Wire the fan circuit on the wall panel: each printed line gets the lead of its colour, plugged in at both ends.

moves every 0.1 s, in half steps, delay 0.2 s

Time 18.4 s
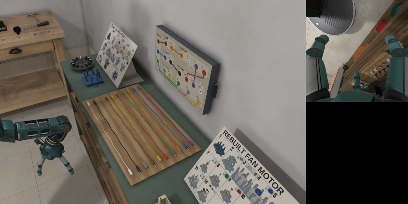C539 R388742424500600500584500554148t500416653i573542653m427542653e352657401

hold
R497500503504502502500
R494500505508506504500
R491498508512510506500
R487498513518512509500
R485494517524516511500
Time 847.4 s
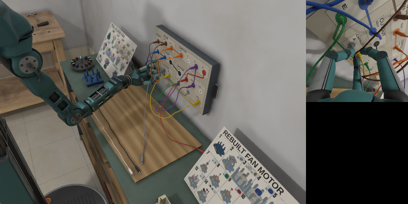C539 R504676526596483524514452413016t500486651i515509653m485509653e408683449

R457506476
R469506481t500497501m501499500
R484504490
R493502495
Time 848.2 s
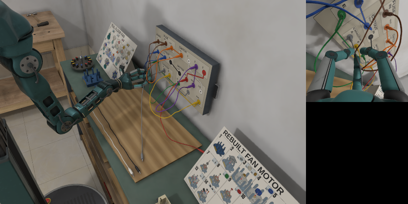C539 R493677520596483524514452413018t500483652i515509653m486508653e399686440

R500498500t500497500i507504500m496503500
Ri509505499
Ri511506500
Ri512507501
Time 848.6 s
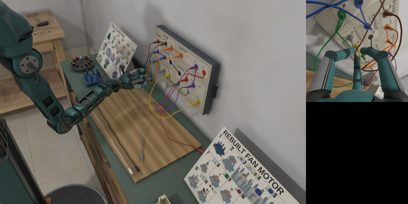C539 R493677520596483524514452413022t500482652i518510653m484509652e399686440

Ri514508501
Ri514508500
Ri513508499
Ri510506499
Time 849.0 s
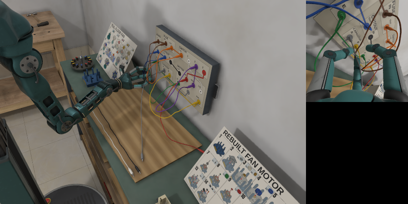C539 R493677520596483524514452413036t500480652i532519653m482511653e399686440

hold
hold
hold
R487504493
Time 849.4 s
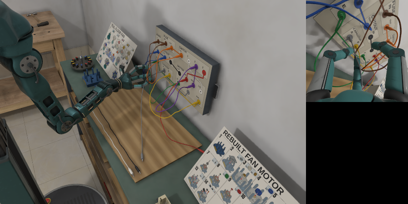C539 R493677520596483524514452413045t500480652i544525652m482511653e399686440

R475506485
R461510477
R455510472
R452510472
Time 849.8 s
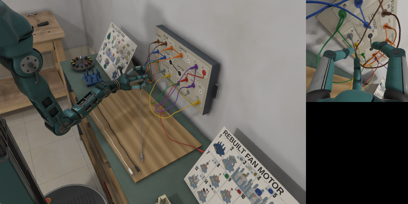C539 R490678518596483524514452413045t500480652i544526652m481511653e397687438

R453510471
R452512472
R455512472
R465508479
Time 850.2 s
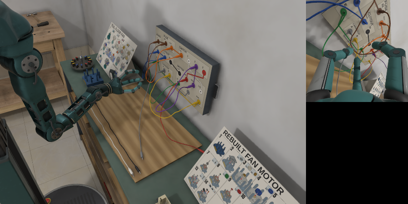C539 R479680512596483524514452413045t500480652i544526652m481511653e390688430

R476506486
R489504493
R497502497
hold
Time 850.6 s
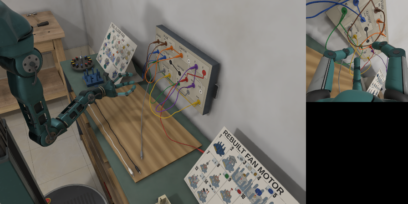C539 R472682509596483524514452413045t500480652i544526652m481511653e386688423

hold
hold
hold
hold
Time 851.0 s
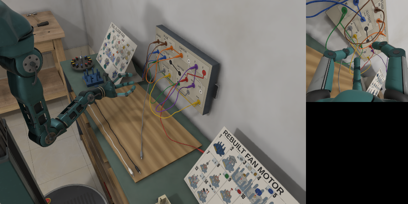C539 R472682508596483524514452413045t500480652i544526652m481511653e385688423

hold
hold
hold
hold
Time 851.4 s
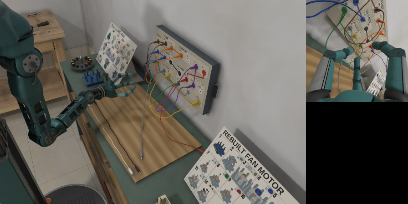C539 R472682508596483524514452413045t500480652i544526652m481511653e385688423

hold
hold
hold
hold
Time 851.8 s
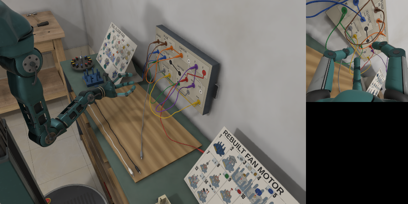C539 R472682508596483524514452413045t500480652i544526652m481511653e386688423

hold
hold
hold
R493510495501504504500
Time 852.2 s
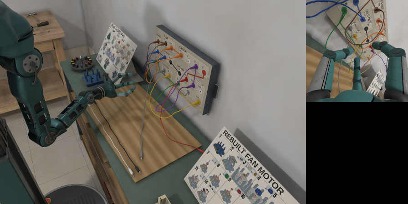C539 R472682508596483524514452413045t500480652i544526652m481511653e386688423

R490518488503508510500
R488524479505512516500
R489526470506516521500
R489530465506520523500
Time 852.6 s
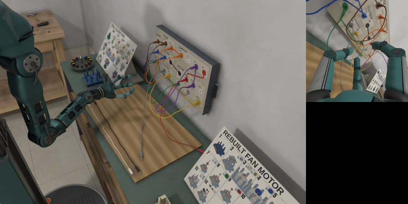C539 R471685507597488521513454412045t500480652i544526652m481511653e385688422

R493530459509524526500
R496526457510524528500
R500522459513524528500
R501520460513524528500
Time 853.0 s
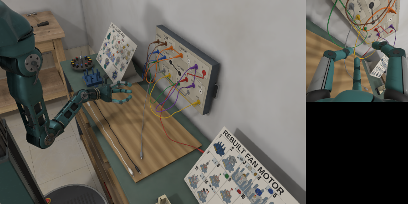C539 R469691499600504505507461408045t500480652i544526652m481511653e385688420

R504518461513524528500
R504518461513524528500
R505516462513524526500
R507514464513524526500
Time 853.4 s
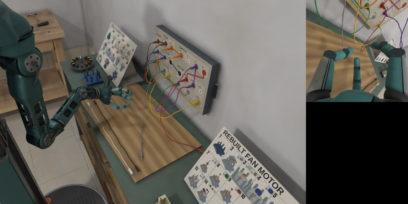C539 R469696489596525490498471404045t500480652i544526652m481511653e385687420

R508514462514524527500
R508514462514524527500
R510514461516524526500
R510512461516524526500
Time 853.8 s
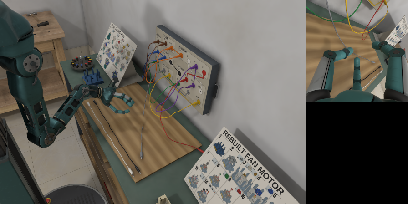C539 R470700481587544478486480403045t500480652i544526652m481511653e385688421

R510512461516524526500
R511512463517524525500
R513512462517524525500
R513510459517524525500
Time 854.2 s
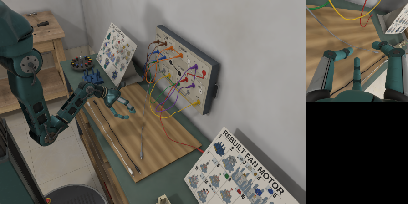C539 R471703473572562471472488405045t500480652i544526652m481511653e386688424

R513512459517522525500
R514512457517522525500
R516510459519524523500
R516510456519524523500
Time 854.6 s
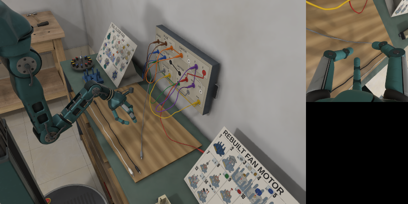C539 R473706464555578470458494409045t500480652i544526652m481511653e388688427

R518512455519524523500
R519512454519524523500
R519512451519522523500
R522512448520522522500
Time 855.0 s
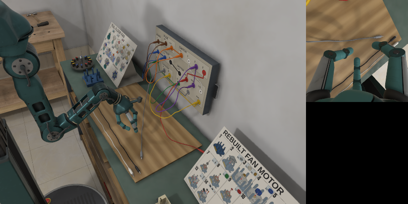C539 R476709455536590474443499418045t500480652i544526652m481511653e392688430

R524514447520524522500
R529514443520524522500
R532514441520522522500
R533514442518520519500
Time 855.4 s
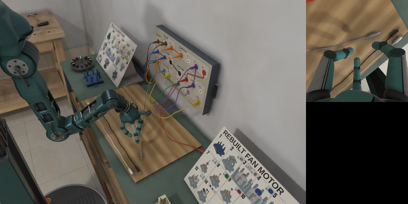C539 R480712444517597484430501428045t500480652i544526652m481511653e399687430

R532516451515516516500
R527518463510512512500
R520520476505506506500
R511514488501502502500
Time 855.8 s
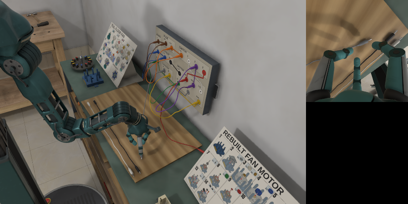C539 R486715433502600497421500438045t500480652i544526652m481511653e409685427

hold
hold
R498500501500500500500
Rt500504500i491495500m505497500
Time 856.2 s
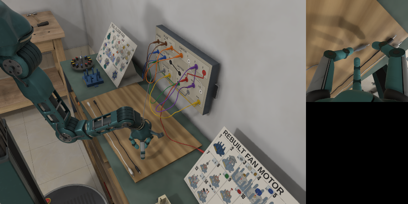C539 R488718431500600498420499440045t500480652i544526652m481511653e412684426

hold
hold
hold
hold
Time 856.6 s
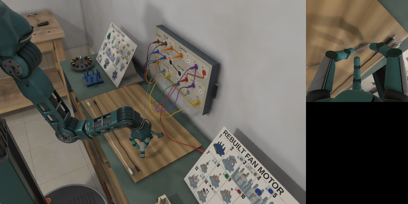C539 R488718431500600498420499440035t500483652i538522652m485509653e412685426

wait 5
R500504500500504500500
R500508500500508500500
R500512500500508500500
R500512500500506500500
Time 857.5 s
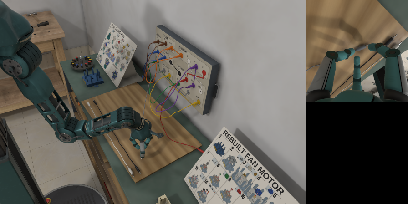C539 R488718431500600498419499441032t500484652i536521652m486508653e412685426

R499514498500504500500
R500518500
R500518500
R500514500
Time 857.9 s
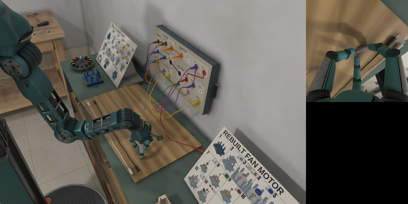C539 R488721431500600498417499444032t500484652i536521652m486508653e411685426

Ri499499500
Ri498499500
Ri498499501
Ri497498501m499500500
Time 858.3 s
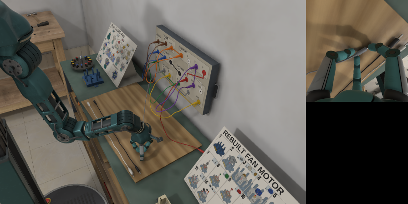C539 R488723431500600498417499444032t500484652i536521652m486508653e410685426

hold
hold
R498502501500500500500t500508500i499500500m507496500
Ri500500499m507496500
Rt500506500i501501499m507496500
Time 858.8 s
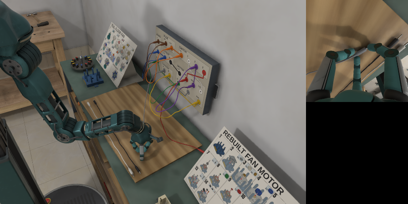C539 R488723430500600498417499445031t500484652i534520653m486508653e410685426

Rt500503500i502501498m509495498
Rt500504499m510494497
Rt500506498i500500499m511494496
Rt500505498i499499501m506497497
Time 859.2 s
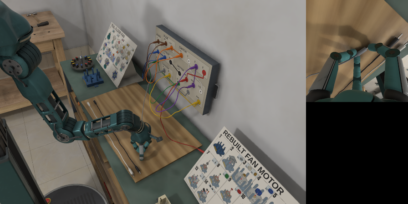C539 R487723431500600498417499444025t500490653i536521652m491505654e410685426

Rt500502498m501500498
Rt500501499i498499502m499501499
Ri497498502
R500502500i496498501m499501500
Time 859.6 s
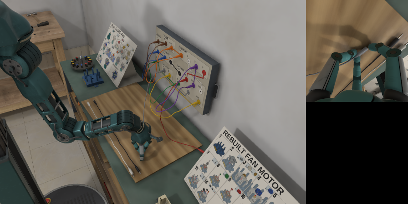C539 R488723431501600498417499444021t500491653i537521652m495503653e410685426

Ri496497501
Ri496498499
R500502503498500501500i497498498
R501500504484500500500i499499498
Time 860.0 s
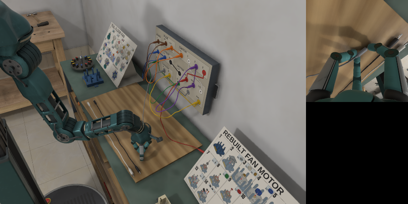C539 R488723430501600497417499445022t500491653i535520654m493504653e410685426

R499498506470500498500i501500498
R499498506462500495500
R500496503461500496500i502501501
R500496503461500496500
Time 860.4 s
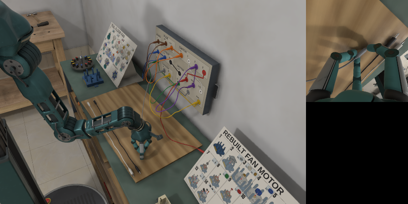C539 R488723431501599486417493445020t500492652i533519652m492504653e410685428

R501496502461500496500
R500498503461500496500
R500498503461500496500
R500500503461500496500
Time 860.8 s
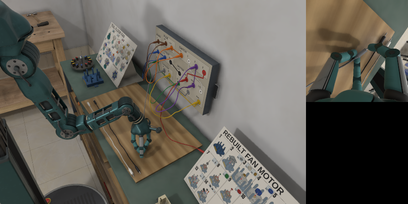C539 R488722430503591459416479449022t500492652i535520652m492504653e409685432

R500500503459500497500
R500500503459500497500
R501500502463500496500
R500500500477500498500
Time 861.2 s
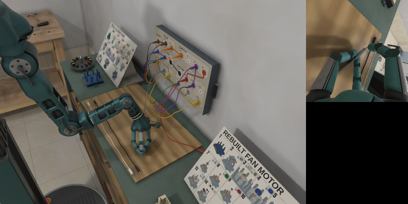C539 R488722430504575434416467457022t500492652i535520653m492504653e410685436

R500500500
hold
hold
hold
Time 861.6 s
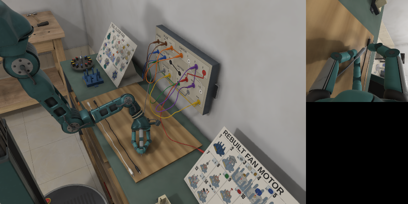C539 R488721430505562422416461463022t500492652i535520653m492504653e411684439

Ri496497502
hold
Ri496497502
Ri495497502
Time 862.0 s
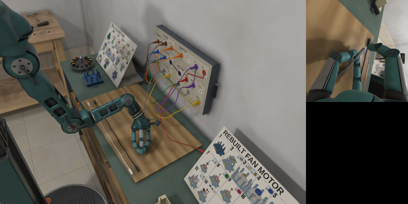C539 R488721430505563422416461463022t500492652i535520653m492504653e411684439

Ri495497501
Ri495497501
Ri495497501
Ri495497501
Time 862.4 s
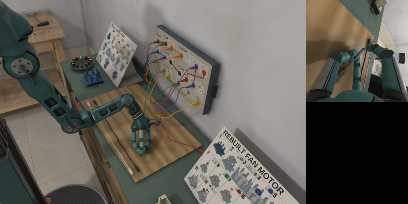C539 R488721430505563422416461463017t500492652i529517656m492504653e411684439

Ri494496500
Ri492496499
Ri492495498
Ri492495498
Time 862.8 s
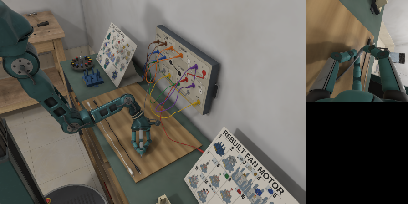C539 R488721430505563422416461463013t500492652i523513657m492504653e411684439

Ri492495498
Ri491495497
Ri491495496m502499499
hold
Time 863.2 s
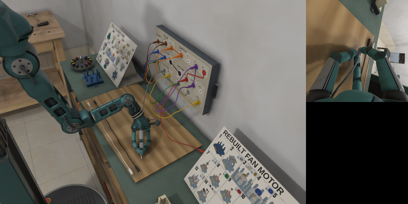C539 R488721430505563422416461463008t500492653i516509656m492505653e411684439

Rm504498498
hold
Rt500502499m505497498
hold
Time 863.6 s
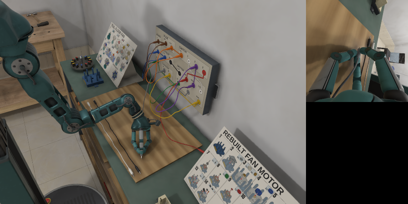C539 R488721430505563422416461463007t500491653i515508655m492505653e411684439

hold
hold
R499498498
R497490497
